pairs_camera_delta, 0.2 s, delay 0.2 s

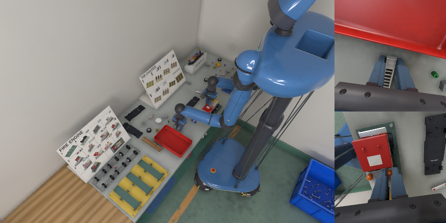R 311 -67 1761, -1 62 78, -79 -48 38, 11. L 88 122 1731, 0 63 78, -83 -44 35, 24. Base. Camera 1444, 0 -62 -78

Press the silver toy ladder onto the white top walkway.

R: position x=+1 y=+4 z=+5 rotation rx=+0.0 ry=+0.2 rz=-0.2 grip=-11 | L: position x=-1 y=+1 z=+1 rotation rx=+0.0 ry=-0.1 rz=+0.0 grip=-24 | base forward=+0 left=+0 turn_left=+0.0
